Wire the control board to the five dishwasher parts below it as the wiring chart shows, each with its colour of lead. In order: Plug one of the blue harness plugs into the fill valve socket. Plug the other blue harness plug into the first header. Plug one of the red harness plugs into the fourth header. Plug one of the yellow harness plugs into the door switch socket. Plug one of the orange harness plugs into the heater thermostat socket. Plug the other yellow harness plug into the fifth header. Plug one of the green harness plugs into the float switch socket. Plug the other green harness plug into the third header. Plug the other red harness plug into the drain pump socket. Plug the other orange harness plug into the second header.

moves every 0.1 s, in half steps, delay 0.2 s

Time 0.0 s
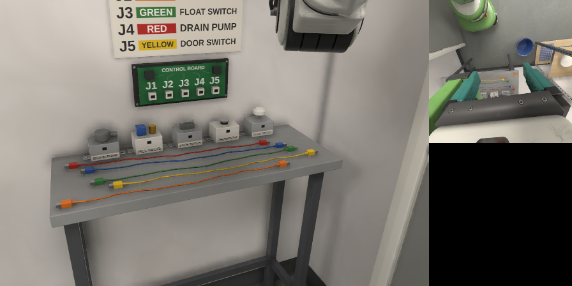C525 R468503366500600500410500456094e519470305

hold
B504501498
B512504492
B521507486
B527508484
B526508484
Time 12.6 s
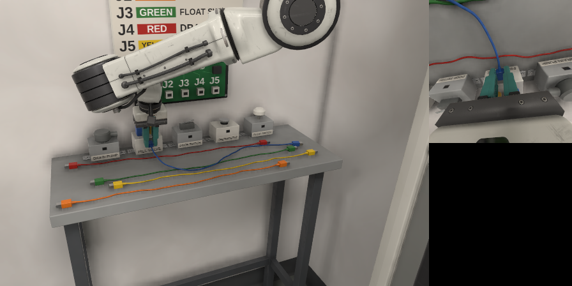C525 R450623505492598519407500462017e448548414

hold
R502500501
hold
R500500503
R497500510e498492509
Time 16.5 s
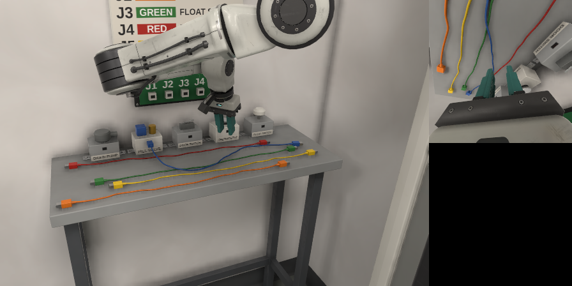C525 R513613511514596525413499550028e452545432

R587502525501538498500
R587502525501538498500
R587504525502536497500
R588506524502536497500
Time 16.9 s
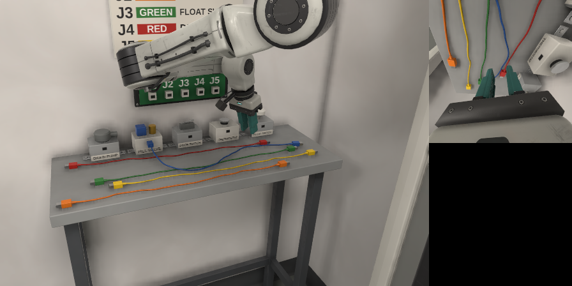C525 R532614517522595521431500572028e459546446

R588506524502536497500e553502559
R585508524501538498500
R581512526501538498500
R577520525502532497500
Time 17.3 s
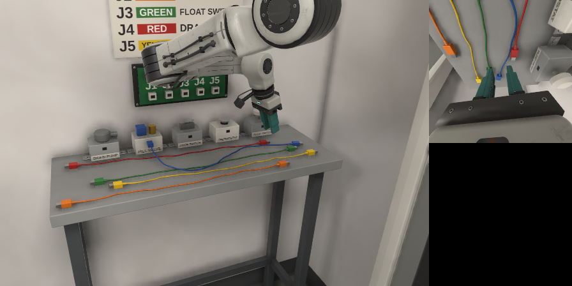C525 R551615522528595515453500588028e470548459

R565526521502526497500
R544526515501518498500
R524522509500510500500
R509512505
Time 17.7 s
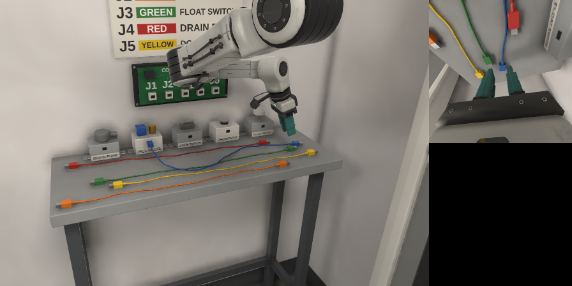C525 R567620527533594509474500597028e484551468

hold
R500500500
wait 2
R506508502500510500497
R513518506501520498500
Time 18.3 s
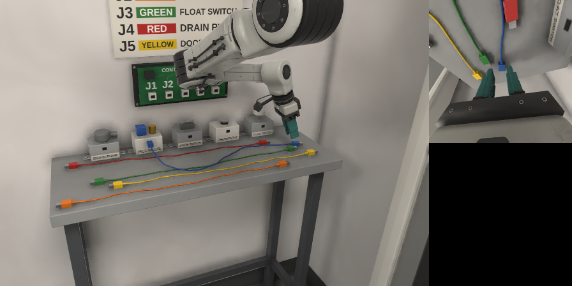C525 R569622528533594508477500597028e488552470

R516524505501520498500e523506510
R512526504500514500500
R505528504500508500500
R502528501
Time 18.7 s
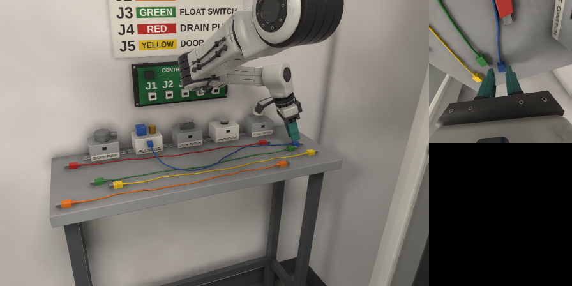C525 R571626528534594505487500599025e491553471

R500518500
R500510500
hold
hold
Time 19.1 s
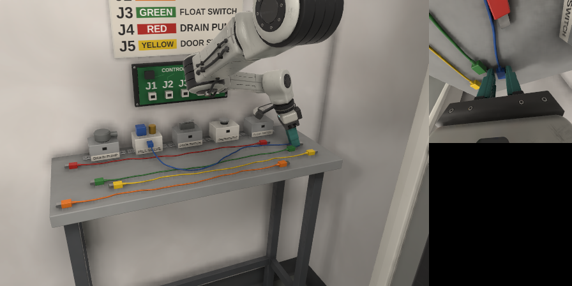C525 R572631529534594503491500600025e494556471

R501500498502500501475
hold
R500500500500500500500
hold
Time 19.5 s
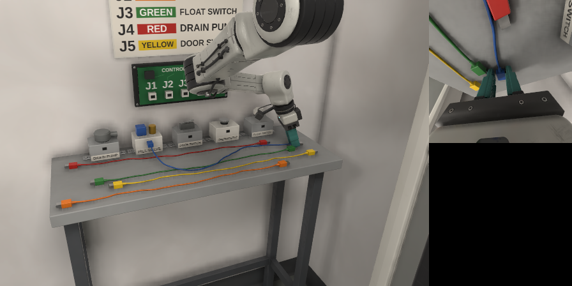C525 R571631529534594504491500600025e494556471

hold
hold
R500498500
R500488500500498500500
R497474498500496500500
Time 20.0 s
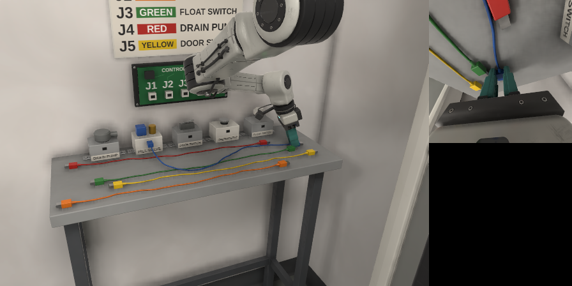C525 R571631529534594504491500600017e494556471

R487456494500490500500
R473442489500480500500e455470490
R455438482500472500500e439470477
R441440478498466499500e432472467
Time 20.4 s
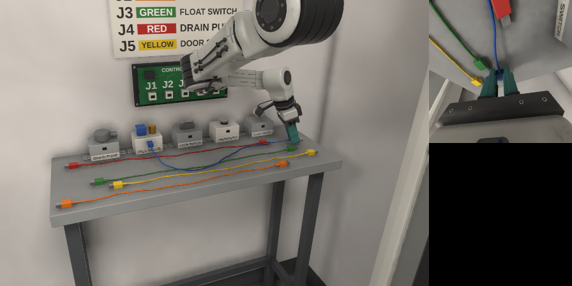C525 R570626528534594505487499599017e491554471

R435444476498462499500e430472460
R431448474500462500500
R429452474500462500500
R425454476498462499500
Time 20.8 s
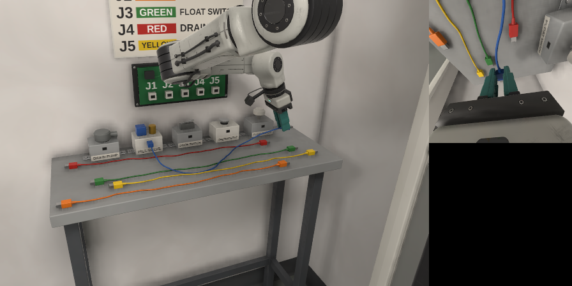C525 R559613524532594513463499593017e476547465

R422460476497464500500
R420464475499464502500e448476446
R419468477500462500500e451476443
R416470477500462500500
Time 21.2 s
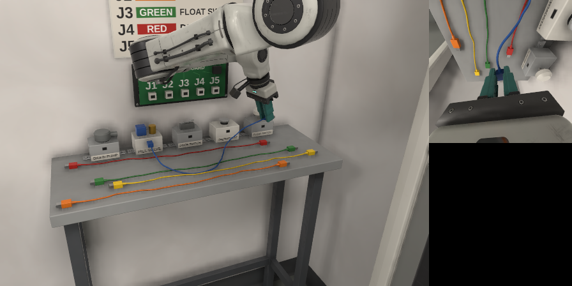C525 R542604519527594522438500579017e463544453

R416472477498462499500
R413474477500462500500
R412478479500462500500e468486437
R412480479499464502500e472484439
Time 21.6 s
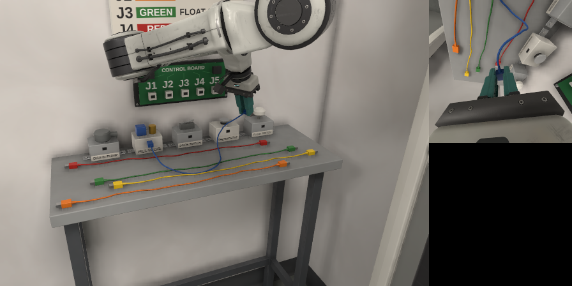C525 R524597514520594528419500558017e453540440

R412482479499464502500e475484442
R412482479500462500500e479486443
R411482481500462500500e482488442
R410484482500462500500e487488449
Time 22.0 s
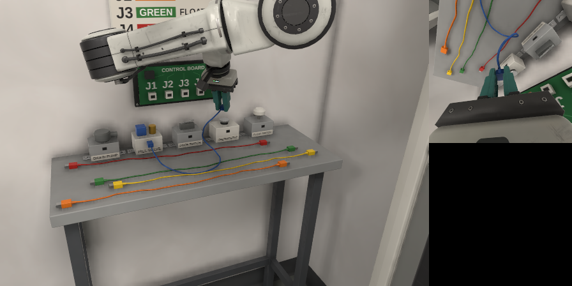C525 R505593510511594533406500533017e447537426

R409486486500462500500e489490453
R409486489500462500500e491490460
R408488494500462500500e493490467
R408492501500462500500e496492479
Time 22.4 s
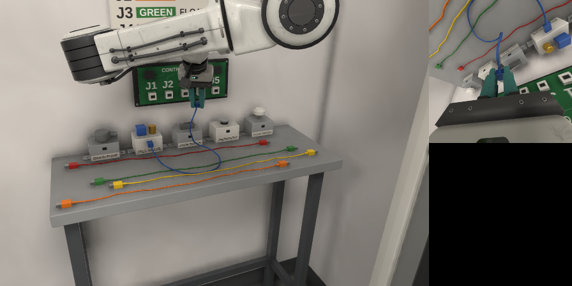C525 R486589507502594535400500505017e443534415

R412496512500464500500
R420500521500466500500
R435504528500472500500
R452506528499480502500
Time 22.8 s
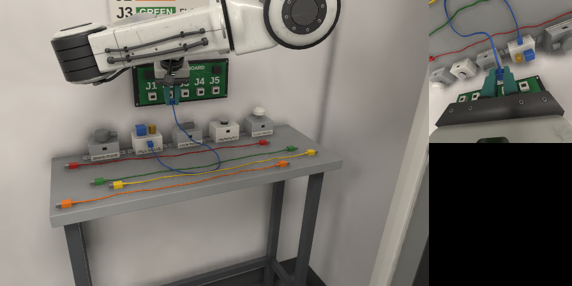C525 R466588507493594534403501478017e442533409

R470504522
R484502513502496501500
R495500506
hold
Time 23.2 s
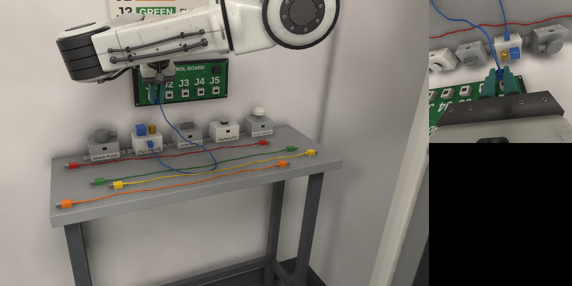C525 R455589513488594532407500463017e443533414

hold
hold
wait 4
R501498506
R500496510497502500500
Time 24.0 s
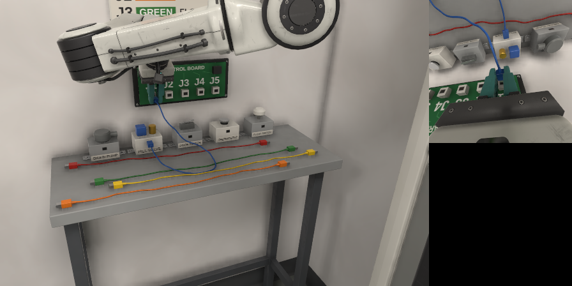C525 R454589514487594532407500462017e443534414

R497498513
R494498513500500500500
R493500515e500490513
R494498518e502494517
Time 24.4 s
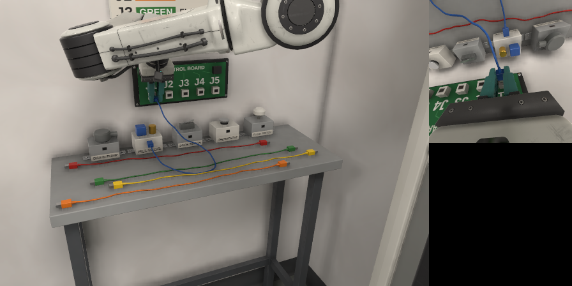C525 R454589516487594531407500463017e443533416

R494498521e503500515
R493498522e503500515
hold
hold
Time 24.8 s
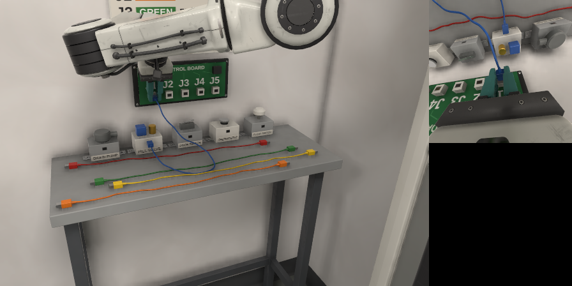C525 R453589518488595530407500463017e444532419

R499498504
R502498497
R504498495
hold
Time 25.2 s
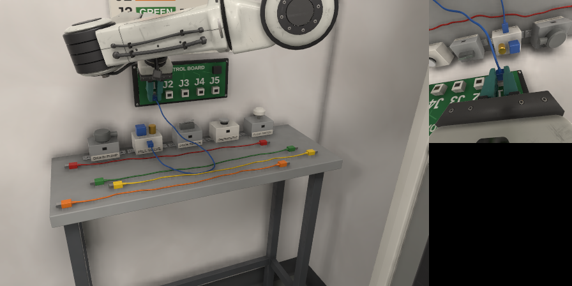C525 R453589518488594531407500463017e444532420

hold
R502498497500500500511
hold
hold
R502498497
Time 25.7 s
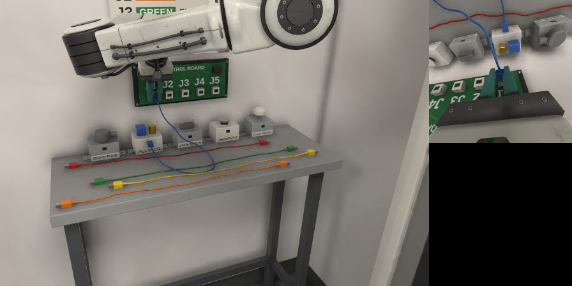C525 R453589518487594532407500463017e443532419

hold
hold
R502494497
R507486495500502500500
R518476494500508500500
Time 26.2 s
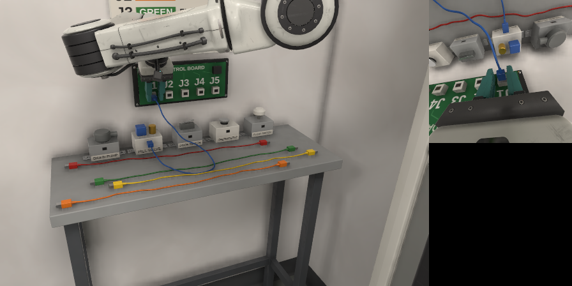C525 R453589518487594532407500463028e443532418

R536468490500516500500
R556470491500524500500
R573480494500532500500e499490504
R585490499498538499500e502494514
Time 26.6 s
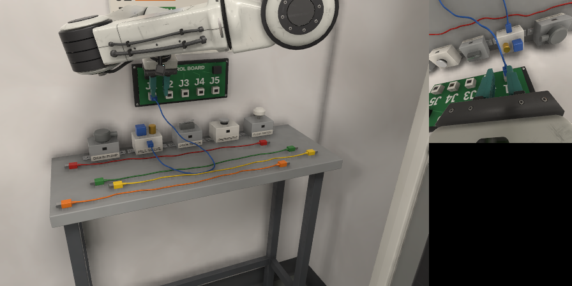C525 R459583516490594533404500470028e443530417

R588496498498538499500e504500518
R587502500500538500500e507508523
R587504503500538500500e507506526
R587508505500538500500e510506533
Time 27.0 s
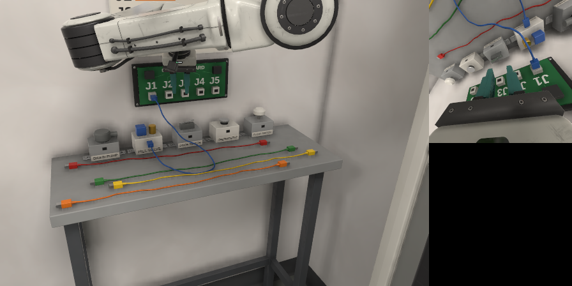C525 R477581515499594534400500497028e443529420

R585512509500538500500e513510538
R584520510498538499500e516516541
R583524514498540499500e518514545
R580528518501538498500
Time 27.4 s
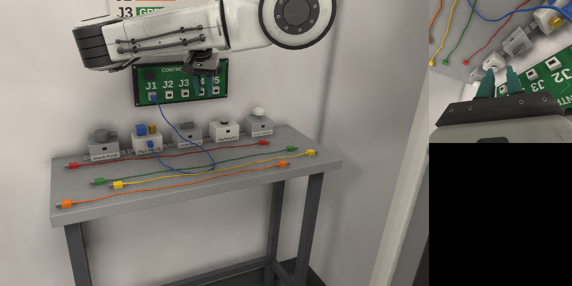C525 R495584517508594533403500526028e445531427

R578530518501538498500
R575534518500538500500
R574538520500538500500
R572540521500538500500e534522550
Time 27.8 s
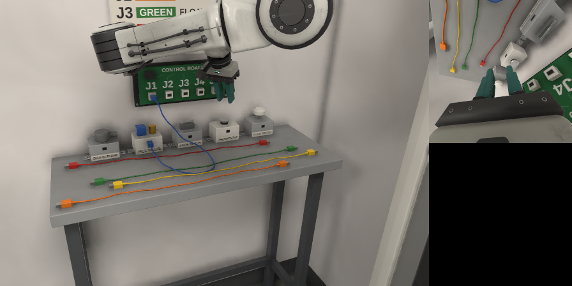C525 R512590520518594529415500552028e450535437

R569542522500538500500e537522550
R567546522500538500500e538522548
R562550521501538498500e541524545
R559556519501538498500
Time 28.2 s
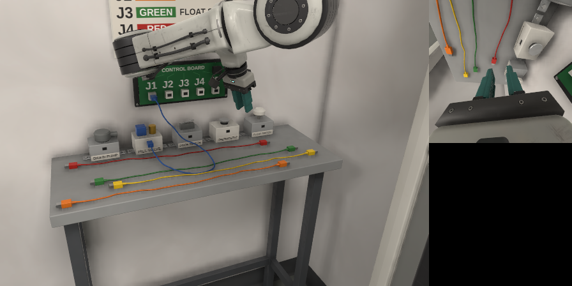C525 R528599524525594522433500574028e458540448

R552562515500538500500
R540564514500534500500
R528560512503528500500
R519550508503520500500
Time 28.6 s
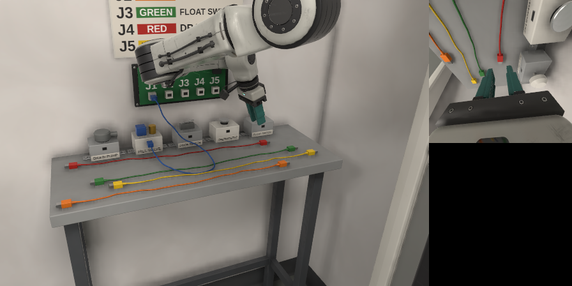C525 R540612528531594514457501590028e467546457

R512534504500510500500
R503518502500504500500
hold
hold
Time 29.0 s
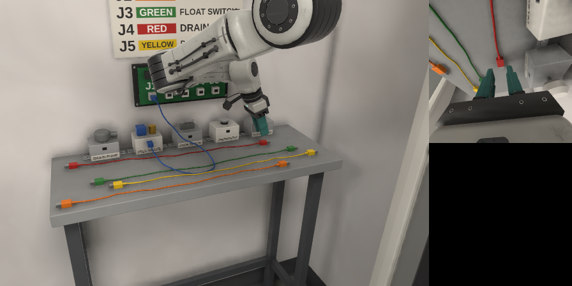C525 R543622530533594510469501595028e474552459

hold
R502508501
R502518501e503500502
R501526498e504506501
R498528499
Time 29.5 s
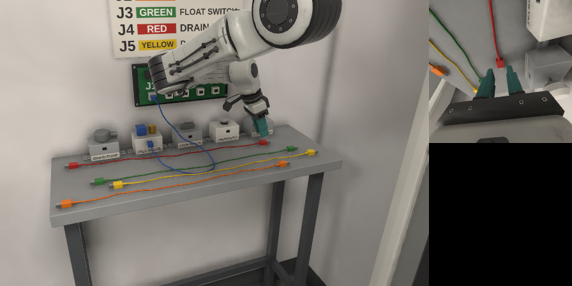C525 R543623530533594510469500595028e474553459

R500530500
R500526500502500501500
R500518500
R500510500
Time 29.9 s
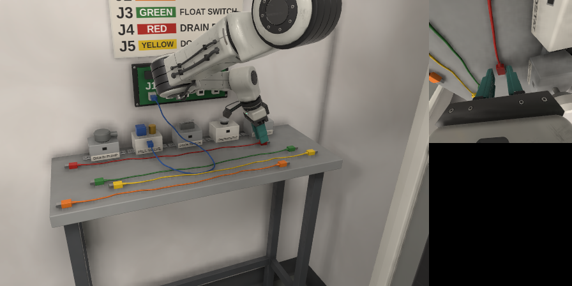C525 R543629530533594510469500595028e476555459

hold
hold
R500498500500500500472
hold
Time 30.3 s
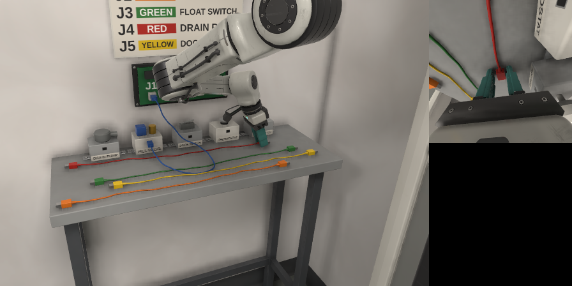C525 R543631530532594511469500595028e477557459

hold
hold
hold
hold
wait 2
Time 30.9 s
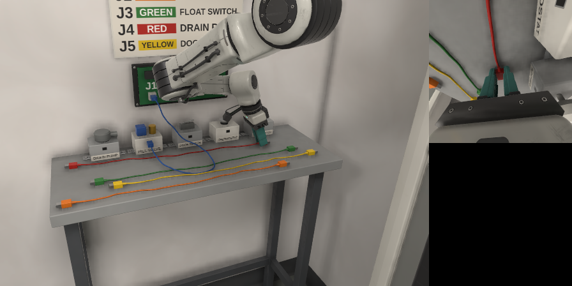C525 R543631530532594511469500595017e477556459

R500498500
R500490500500498500500
R498476499500496500500
R494460498500488500500
R491448495500480500500
